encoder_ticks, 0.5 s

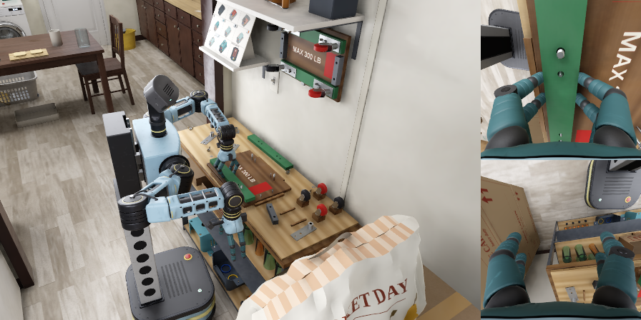R joints 73 140 -67 136 -73 89 89, 193 -467 131, 0 0 -100, 0 100 0, 112, tips 19 -66 131, 19 66 131, -19 66 131, -19 -66 131. L joints 94 31 -96 119 -87 84 96, 354 44 51, -2 -2 -100, 99 14 -3, 40, tips 19 28 130, 19 -29 131, -19 -28 131, -19 28 131. Torso joints 595. Base. Camera -127 -1345 1129, 31 77 -57, 93 -37 1
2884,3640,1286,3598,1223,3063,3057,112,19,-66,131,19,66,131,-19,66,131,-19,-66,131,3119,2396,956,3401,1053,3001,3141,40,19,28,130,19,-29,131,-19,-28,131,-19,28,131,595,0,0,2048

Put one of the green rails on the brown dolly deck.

2879,3607,1289,3589,1216,3064,3013,101,19,-54,131,19,54,131,-19,54,131,-19,-54,131,3114,2394,952,3399,1046,2996,3140,25,19,10,125,19,2,119,-19,2,119,-19,-2,120,595,0,0,2048
